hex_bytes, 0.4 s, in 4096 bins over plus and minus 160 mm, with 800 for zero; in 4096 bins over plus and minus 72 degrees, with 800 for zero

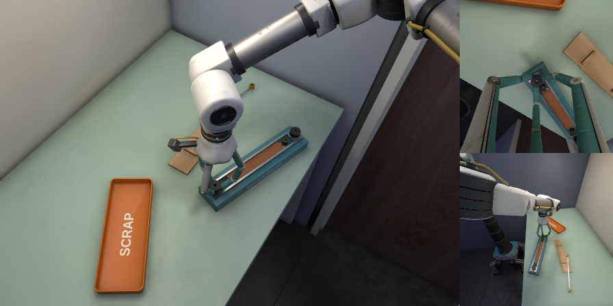R 6 825 487, 0 100 0, 38 0 92, 21, tips 0 -16 199, 14 9 199, -15 8 200. Base. Camera 881, 4 82 58, 100 -5 0

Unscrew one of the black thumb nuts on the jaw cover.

7FF7FF7FD7FF804285F72800800800800800800800800800800800800
